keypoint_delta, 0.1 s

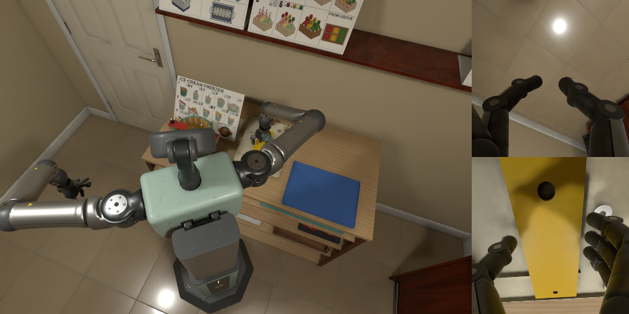R 191 1291 891, 1 100 0, 94 -1 -35, 81, tips 0 -50 145, 23 49 147, 0 49 146, -23 49 147. L -757 1275 532, -1 100 0, 19 1 -98, 19, tips 0 19 145, 23 -102 129, 0 -17 147, -23 -103 129. Base. Camera 1327, 2 85 53, 100 -3 0

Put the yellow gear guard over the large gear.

R500505501503499498495500501t500500500i500500500m500500500r500500500 L500500500501500495499499504t500500500i500500501m500500500r500499499 B500500500
